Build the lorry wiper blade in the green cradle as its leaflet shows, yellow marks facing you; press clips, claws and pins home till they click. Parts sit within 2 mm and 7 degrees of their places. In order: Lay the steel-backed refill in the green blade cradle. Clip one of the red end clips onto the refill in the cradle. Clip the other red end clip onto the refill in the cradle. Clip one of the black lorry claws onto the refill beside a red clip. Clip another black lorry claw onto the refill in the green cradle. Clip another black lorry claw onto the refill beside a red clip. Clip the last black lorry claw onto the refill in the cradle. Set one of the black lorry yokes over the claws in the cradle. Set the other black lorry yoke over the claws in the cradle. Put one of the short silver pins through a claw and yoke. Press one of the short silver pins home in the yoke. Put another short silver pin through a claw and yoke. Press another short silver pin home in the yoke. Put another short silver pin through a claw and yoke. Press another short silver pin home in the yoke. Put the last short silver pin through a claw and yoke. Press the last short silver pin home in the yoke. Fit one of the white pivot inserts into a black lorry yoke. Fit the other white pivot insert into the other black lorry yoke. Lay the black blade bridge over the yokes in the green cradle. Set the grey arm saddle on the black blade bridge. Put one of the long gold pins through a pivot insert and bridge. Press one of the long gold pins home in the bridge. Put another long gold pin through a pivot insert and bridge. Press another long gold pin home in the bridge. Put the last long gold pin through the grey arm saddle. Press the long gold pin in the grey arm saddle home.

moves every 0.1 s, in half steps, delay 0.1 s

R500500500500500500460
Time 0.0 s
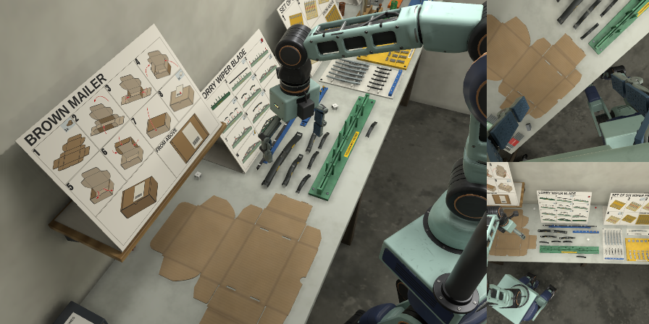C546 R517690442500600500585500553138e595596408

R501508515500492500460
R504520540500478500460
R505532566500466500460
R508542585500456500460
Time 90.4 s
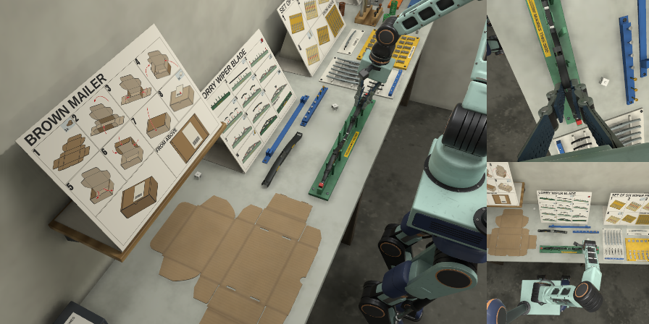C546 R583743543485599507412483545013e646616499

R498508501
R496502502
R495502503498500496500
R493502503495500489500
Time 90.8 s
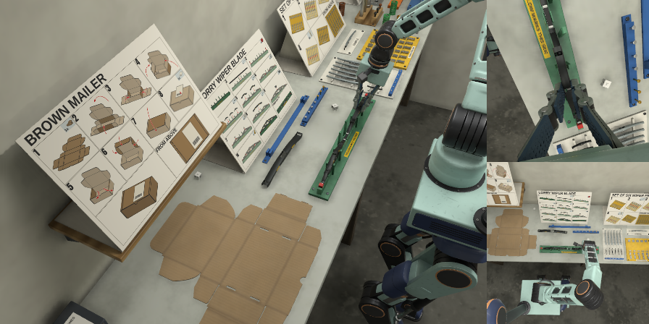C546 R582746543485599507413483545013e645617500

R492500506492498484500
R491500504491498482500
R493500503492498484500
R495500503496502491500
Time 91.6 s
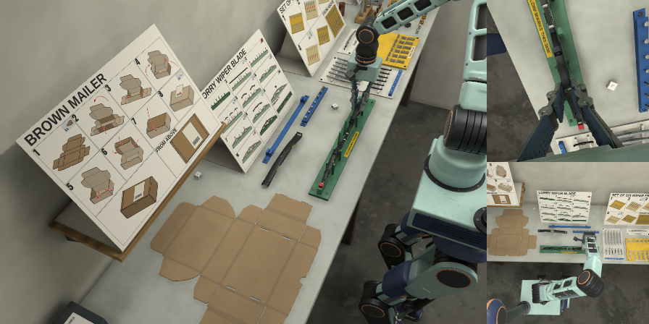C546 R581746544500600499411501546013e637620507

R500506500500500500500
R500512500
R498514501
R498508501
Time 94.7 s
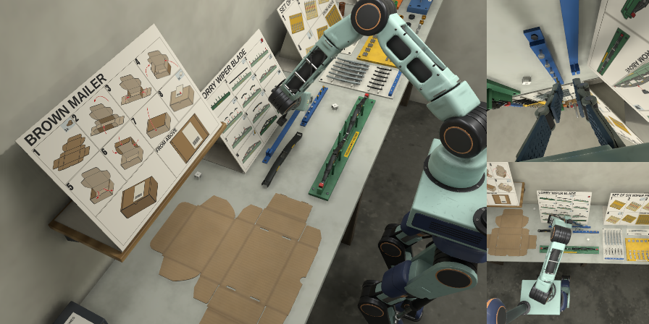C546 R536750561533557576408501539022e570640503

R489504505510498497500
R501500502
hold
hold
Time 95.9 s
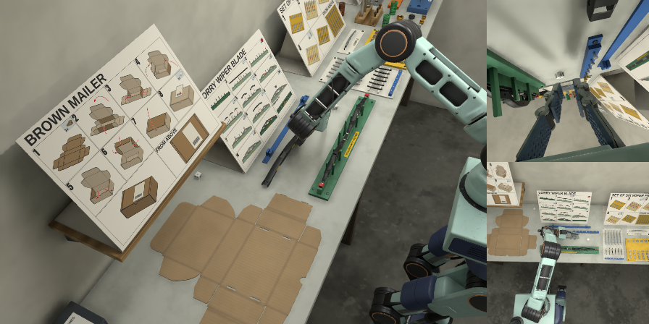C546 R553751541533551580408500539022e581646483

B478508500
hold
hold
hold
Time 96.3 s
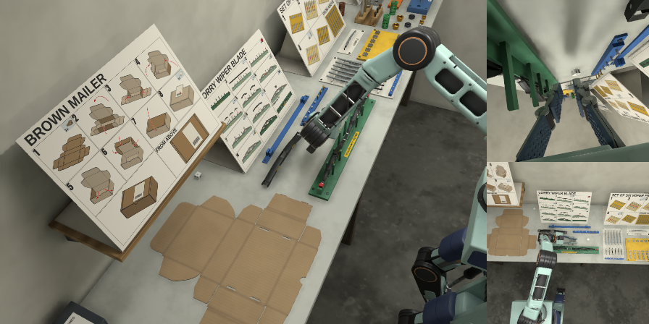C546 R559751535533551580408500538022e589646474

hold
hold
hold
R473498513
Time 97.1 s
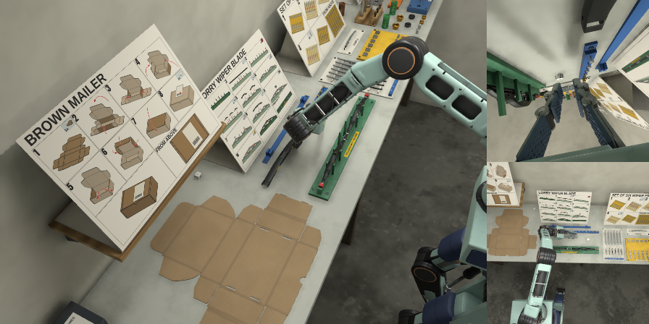C546 R546751542534551579408501539022e584652474

R450526526
R475518512
R491506504
hold
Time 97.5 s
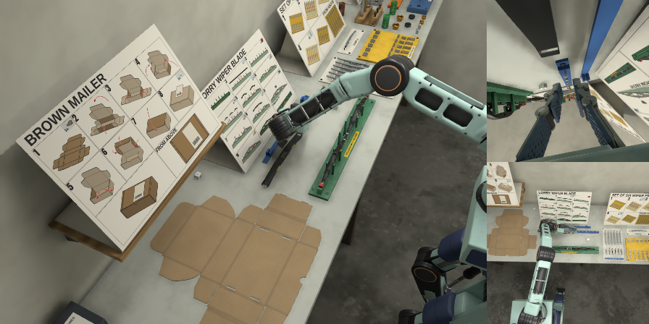C546 R537755546534551579408501539022e579664474

hold
hold
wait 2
R498500501
hold
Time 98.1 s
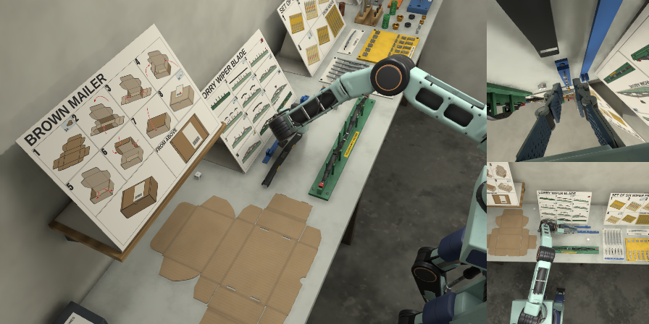C546 R537755547533551580408501538022e579664474

hold
hold
R500508500500500500493
R502516499
R502516499
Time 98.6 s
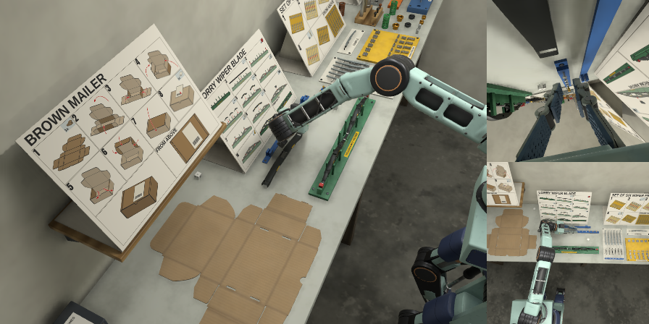C546 R536755547533551580408501538021e579664474

R500510500
hold
hold
R500500500499500498485
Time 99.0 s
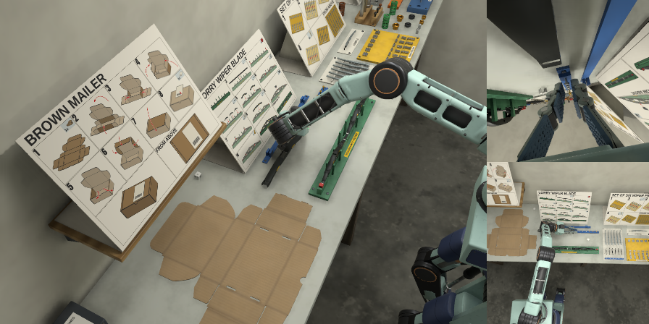C546 R537758547533551580408501538015e579666474

hold
hold
hold
hold
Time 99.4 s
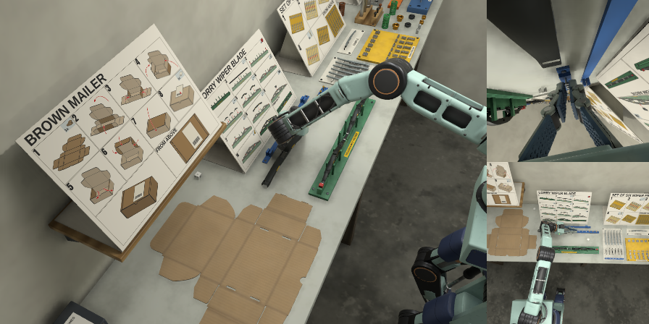C546 R537758547534551579408502538007e578666474

hold
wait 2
R500488500
R501474497499502503500
R508456476494512516500
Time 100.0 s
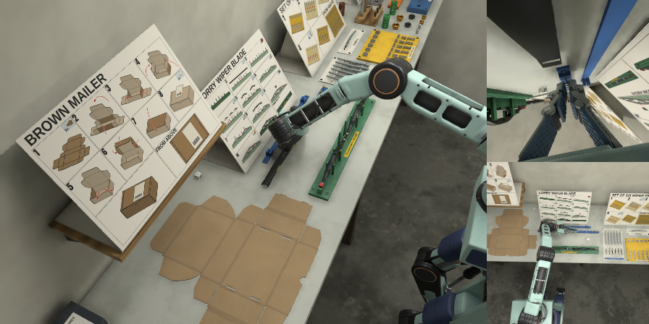C546 R537757547534551579408502538007e579665474

R515444453490522529500e537424509
R522448434483532539500e550418511
R526464425480538545500e556422511
R526476421480542550500e561426511
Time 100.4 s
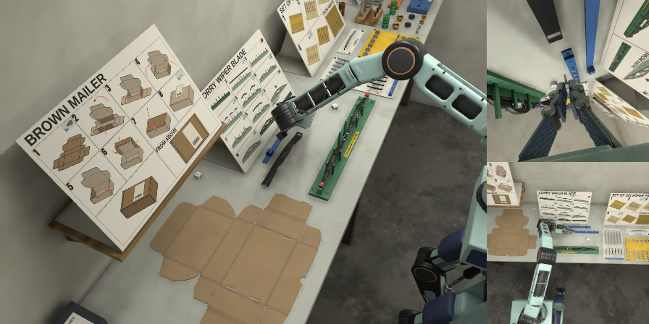C546 R539747538533562571415487551007e586651475

R525482419480542550500
R525484419479540548500
R525484419477540549500
R524484420478540551500
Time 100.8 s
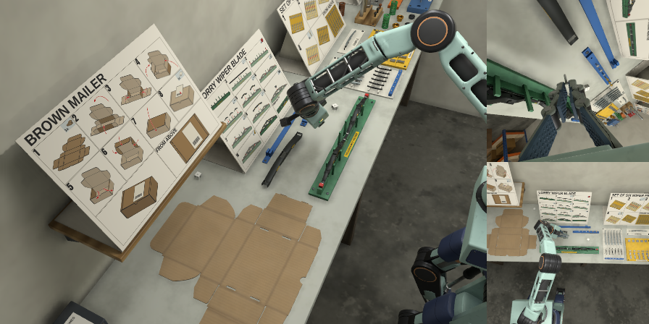C546 R545742520524582552442469575007e599635476

R524484420478540551500
R524484420477540549500
R524484420477540549500e584438471
R524484420480540550500e582440458
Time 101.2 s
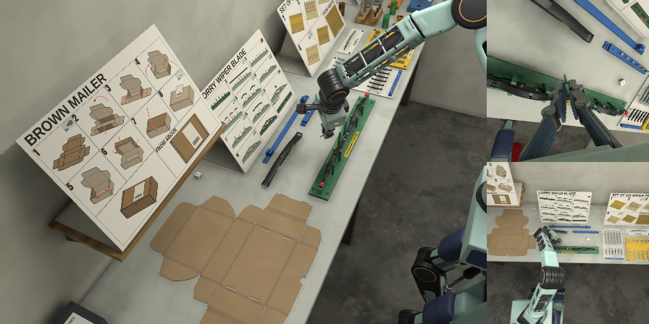C546 R550739503504594535479467592007e617619472

R525484419480540550500e574440442
R524488420478538551500e559442425
R520494426479536548500
R513508449484524532500
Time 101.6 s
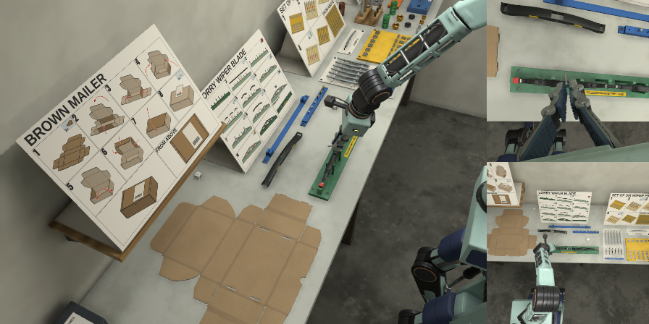C546 R555735486476594524518480596007e632606459

R507520472492512515500
R501528488495506509500e470500483
R503528488496506506500e471502490
R511528486497506504500e485508510
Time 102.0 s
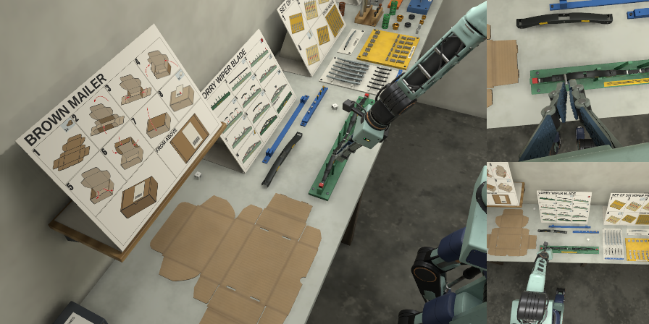C546 R557739479463591521532491594007e629602449

R507526488498506505500e499514534
R504526489497506508500e510520553
R501528488495506509500e517530572
R503542483494508512500e526556610
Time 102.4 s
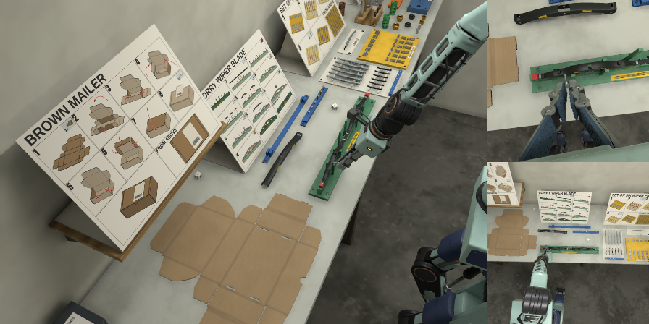C546 R559745476461590521537494593007e628605455

R502550481495510513500e525574621
R497532488496506511500e516556579
R495510498e505520524
Re499502503
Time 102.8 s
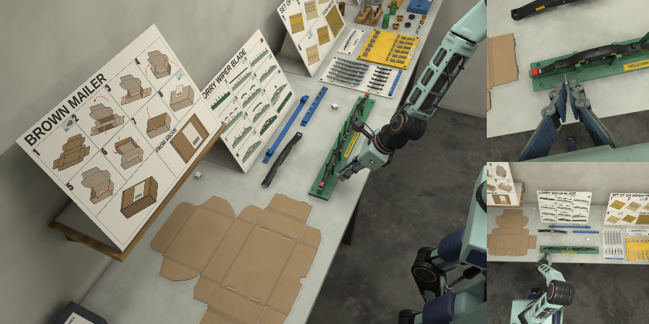C546 R559753473455587521542500591007e632617476

hold
R500500500
hold
R498500501
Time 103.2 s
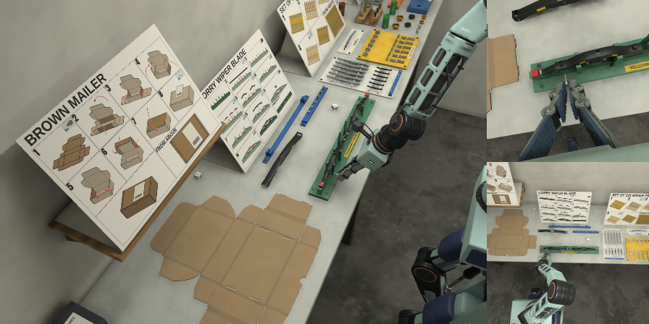C546 R558753473455587520542501591007e632617476

R495500503501502502500
R491500504
R493500503
R495500503
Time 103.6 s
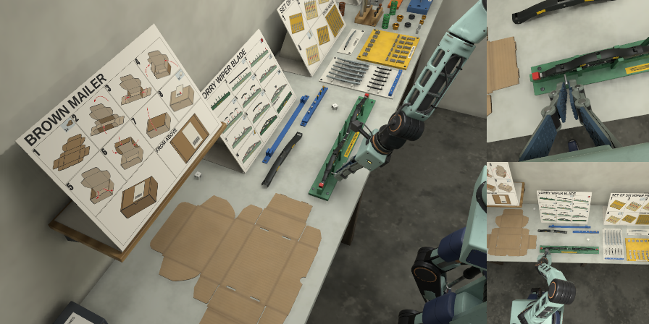C546 R557753473455587521543501590007e632618476

R495500503
R495500503
R495500503
R495500503
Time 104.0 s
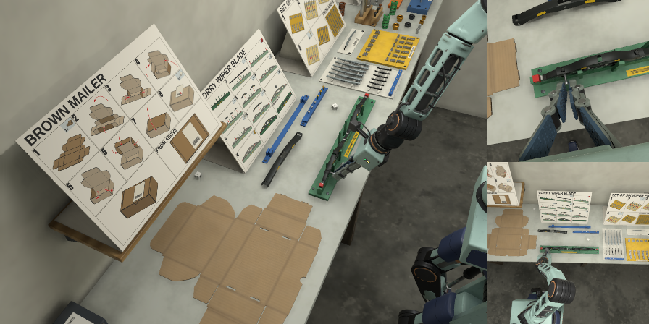C546 R556753474455587521543501590007e631618476

R496500502
hold
hold
R495500503
R491500504
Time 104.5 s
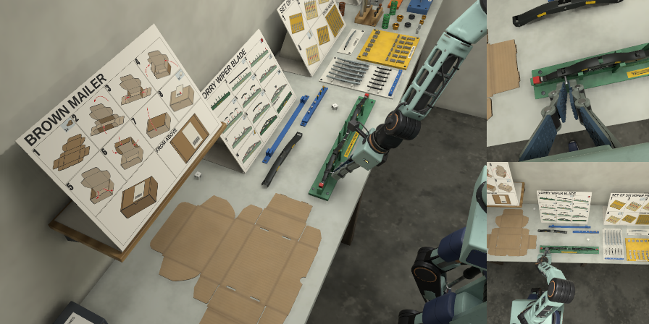C546 R555753474455587521543501590007e630618476

R493500503
R495500503500500500510
R496500502500500500509
hold
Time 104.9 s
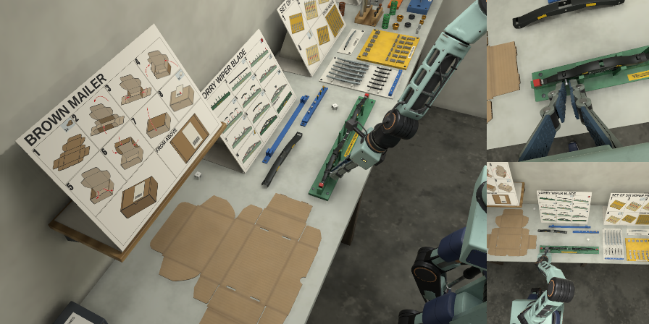C546 R554753475455587521543501590014e630618476

hold
R502500499
R511500495
R518500491
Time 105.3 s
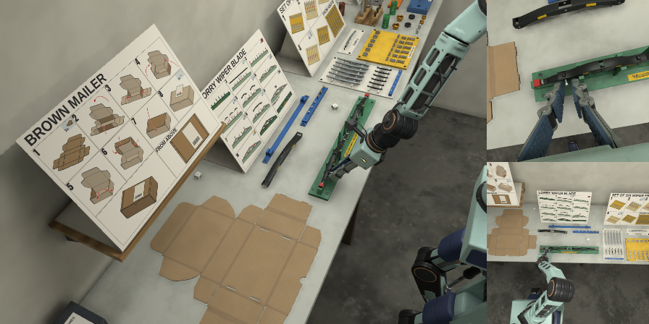C546 R554753475455587521543501590016e630618476

R514498493
hold
hold
R500502500500500500484
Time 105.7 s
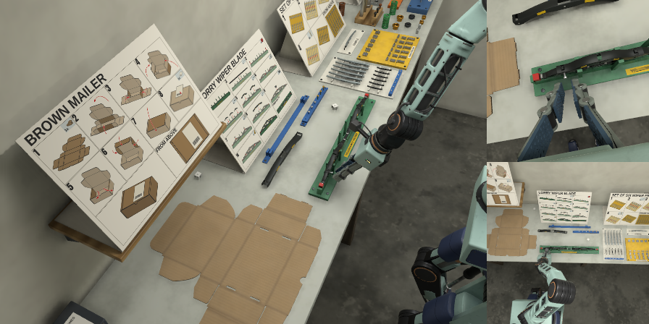C546 R557753473455587521543501590016e631618476

hold
R500500500
hold
hold
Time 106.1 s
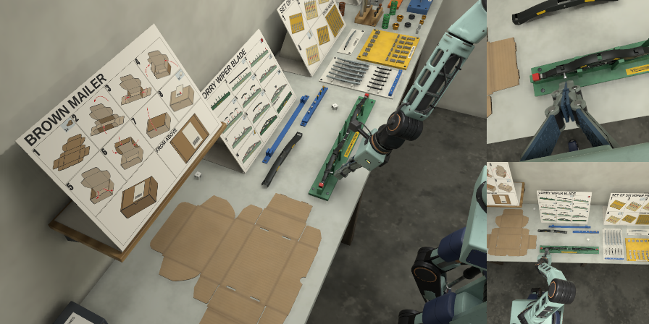C546 R557753473455587521543501590000e631618477

R491500504
R484500508
R482500509
R483500510
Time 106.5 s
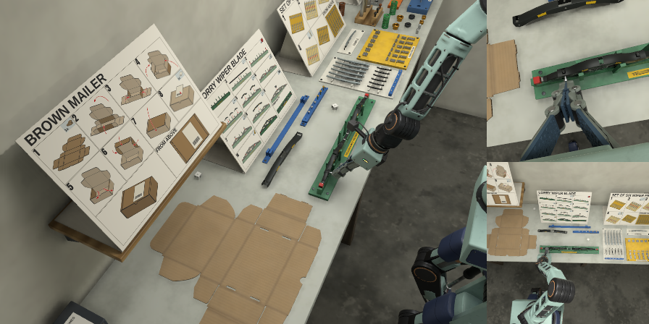C546 R555753474455587521543501590000e630618476

R483500510e489500496
R487500506
hold
hold
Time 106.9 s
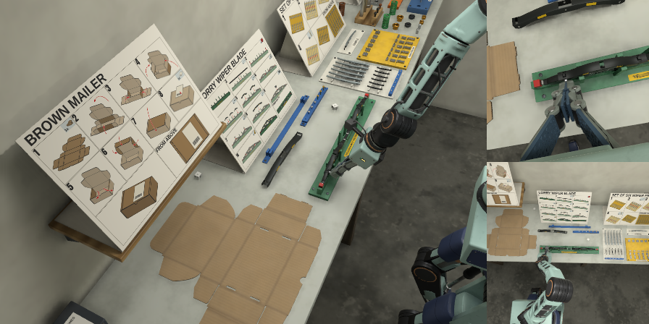C546 R554753475456587521543501590000e629617475

R502500499
R515494495
R516466501503496496500
R508440512504492489521
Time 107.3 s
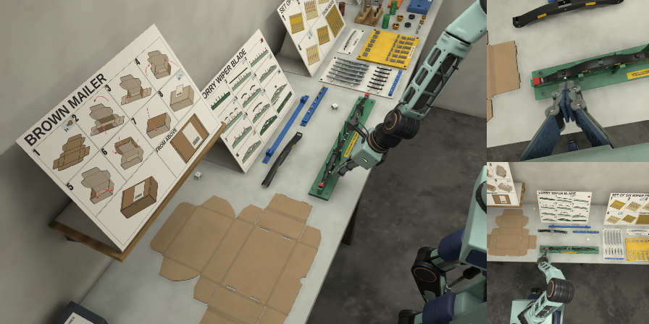C546 R556752474455587521543500590000e630617475

R500452513505492487500
R493474517504492489500
R500494518503492488500e467484445
R500496518503492488500
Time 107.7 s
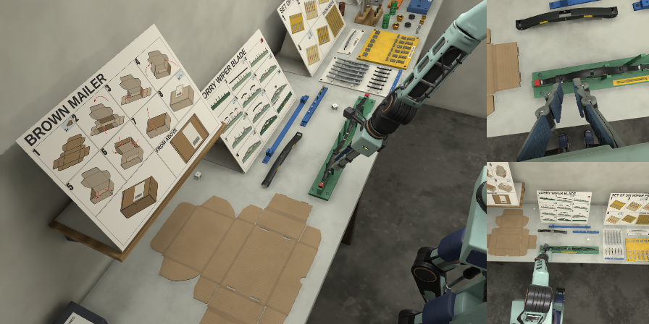C546 R556743478461590521537494593021e627605456

R492490520505492491500e471492458
R489488523507492492500
R496490520506492490500
R500492518504492489500
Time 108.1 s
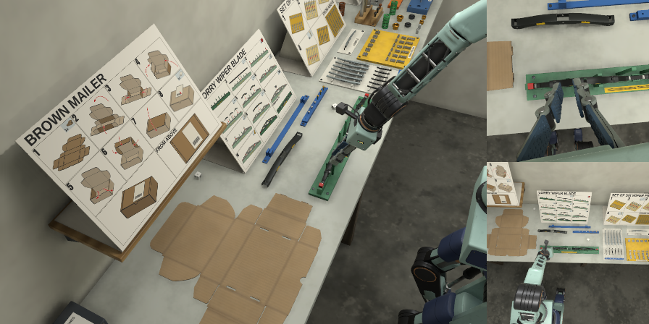C546 R554742482466592522530488595021e623604449

R497492517504492489500
R492492535507484479500
R487492562513472463500e487530555
R485496580518464454500e465544561
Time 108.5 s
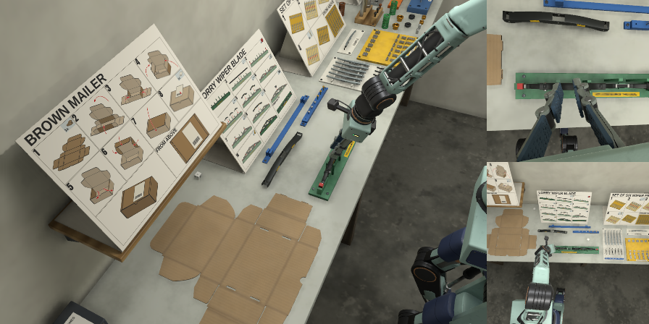C546 R553740488477594524518480596021e626606457

R483504584519460451500
R483510584520460450500
R484516586522462449500
R482520587523462451500
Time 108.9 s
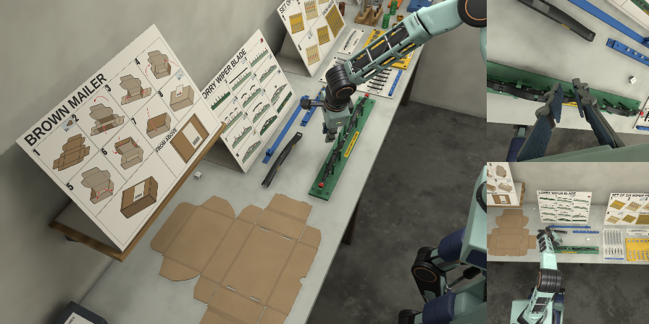C546 R550741507504594533480469593021e616617469

R482520587521460452500
R483520588523460451500
R481520589523460451500
R480520587523460451500
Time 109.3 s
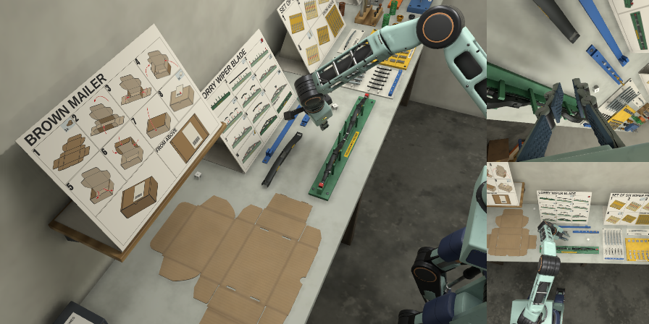C546 R546746525525583550444471577021e600633474

R481518585523460451500e440578500
R479518586523460451500
R479520586521460452500
R480522574518464460500
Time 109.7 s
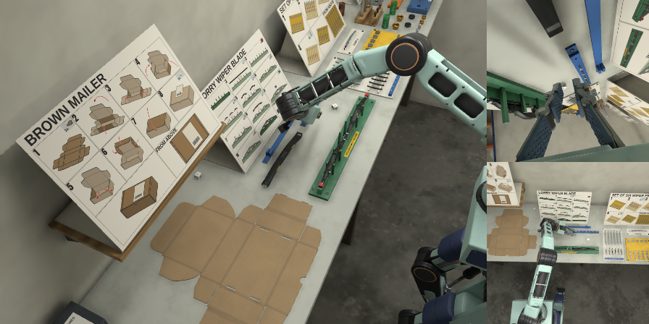C546 R542750543535564569417488554021e586650475

R486528553515472471500
R491524531510482484500
hold
hold
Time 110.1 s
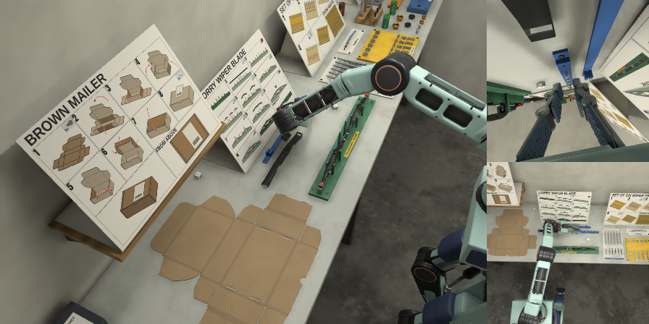C546 R540755553535551579408502539021e580663474

hold
R498502501502498499494
R496508502
R496516502501498502500
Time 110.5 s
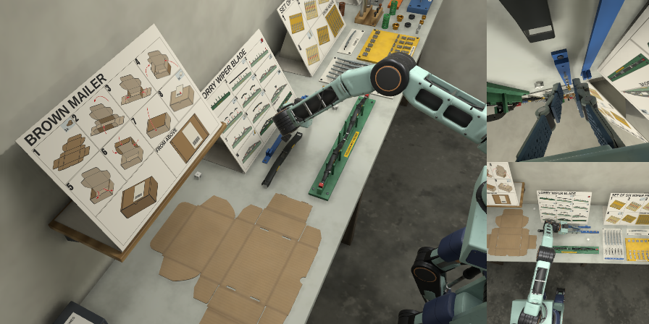C546 R540755553534550580408501538018e579663474

R498514501
R501510502
hold
R500502500
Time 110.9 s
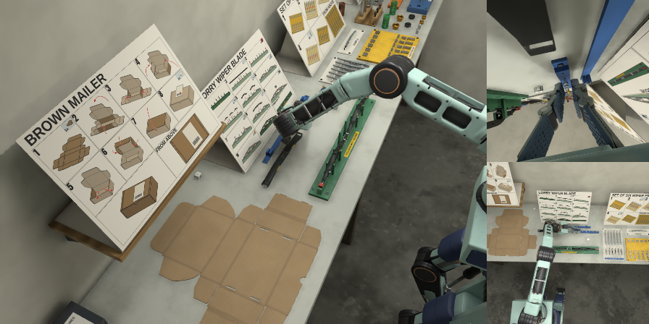C546 R540758553533550580407500538015e579665474

R500500500500500500485
hold
hold
hold
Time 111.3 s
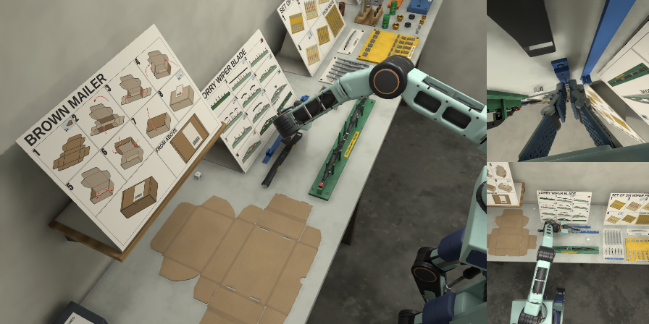C546 R540758554533550580407500538007e579665474

hold
hold
R500488500
R501474497
R509450487496508511500
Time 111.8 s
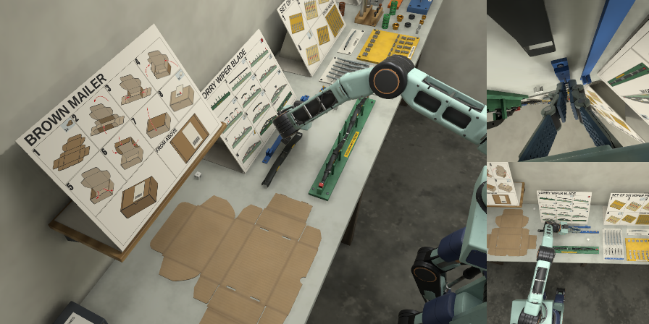C546 R540757554533550580407500538007e579664474

R516434474493518521500e535430508
R523430465488526530500
R527438456487532537500
R531462449485538543500
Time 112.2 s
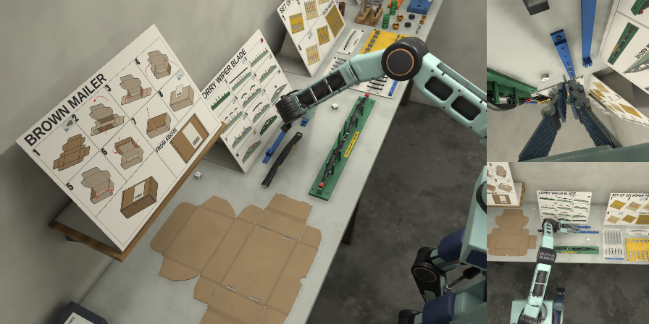C546 R543745549533558574413489548007e586650474

R534482446482540546500
R534494446483540548500
R533494444483540548500
R531492445482540546500
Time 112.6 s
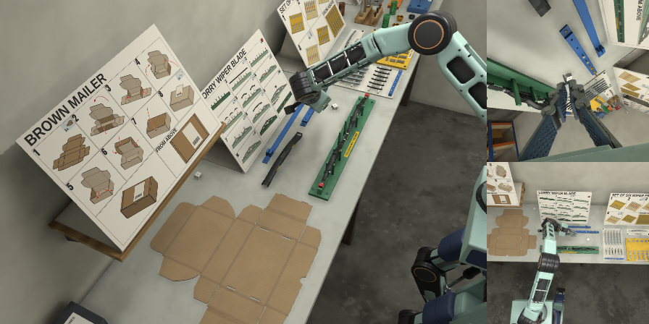C546 R550739537528576558437470571007e598635475

R531492445481538547500
R532494447483538548500e581444492
R534494446483540548500
R533494444481540549500
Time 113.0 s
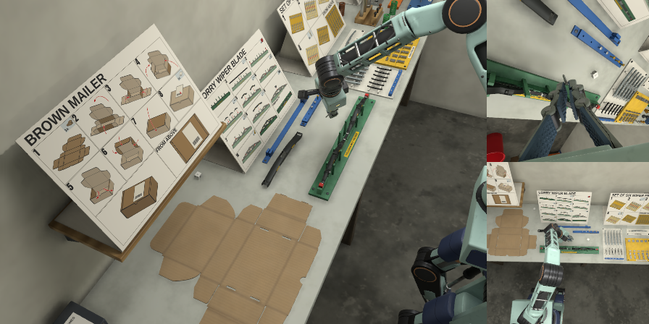C546 R557737526513590542472462588007e614621473

R531492445481538549500
R531492445483538548500
R532494447482538546500
R530500448482538546500
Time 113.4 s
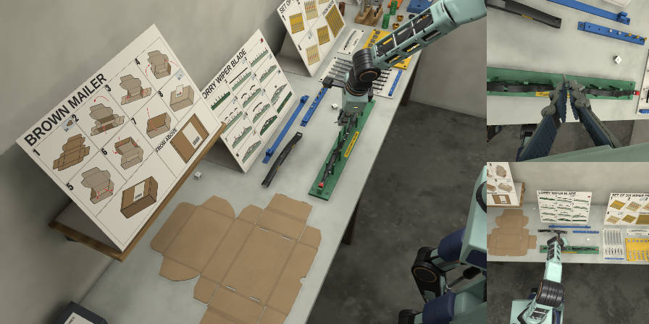C546 R564736514490594531512470595007e629610465

R529508450484536545500
R520522464489526532500
R512536479493514517500
R506544484494508512500
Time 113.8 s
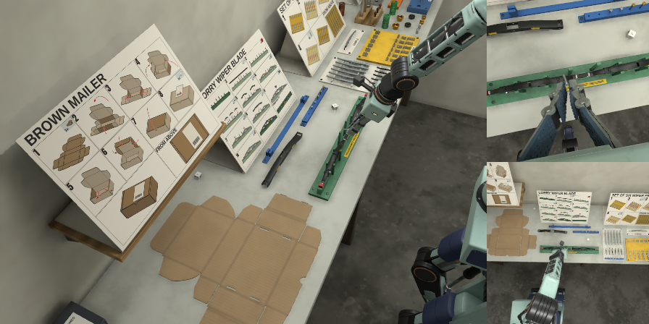C546 R570737504468591527542488590007e636603455

R506542484494508512500
R506540484496510511500
R508550485494510512500
R508552489497510512500
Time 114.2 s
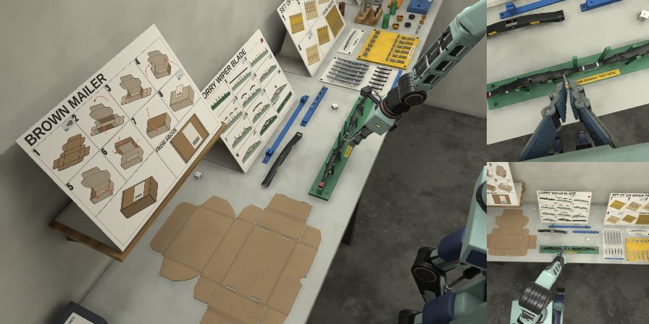C546 R571746500462589526549496587007e623605453

R505534497
R498510501501502502500
R496500500
hold
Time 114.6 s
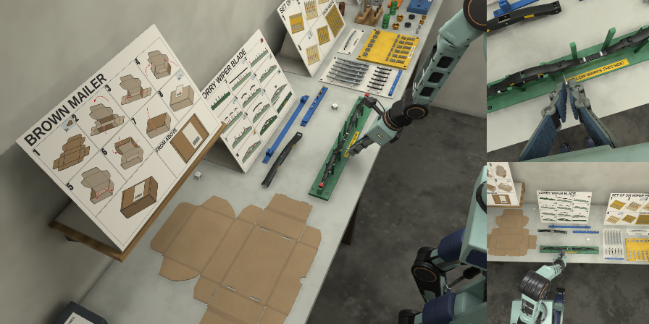C546 R572753499458587526553500585007e615609456

hold
hold
R496498502498502501500
R492496506
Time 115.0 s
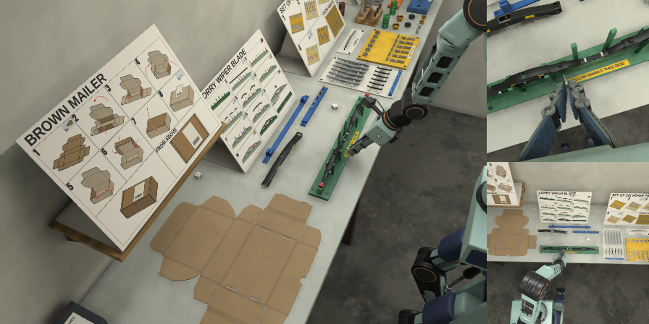C546 R571753499458587526553500585007e615609456

R492496506
R494498505
R493500503
R495502503
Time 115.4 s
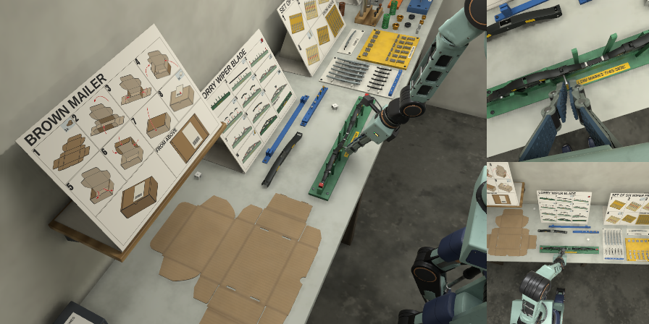C546 R570753500458587526554501584007e616609456

R496500502
hold
hold
R495500503
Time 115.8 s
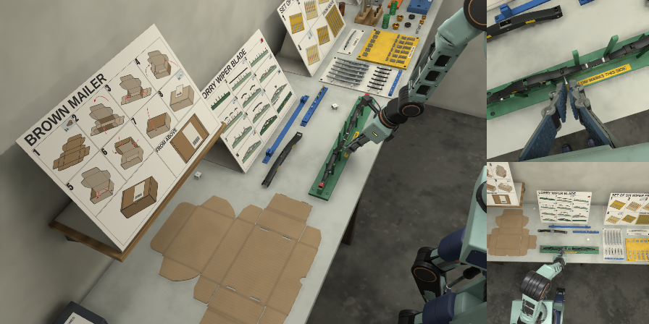C546 R569753501458587526554501584007e615610457

R491500504
hold
R495500503500500500510
R496500502500500500509
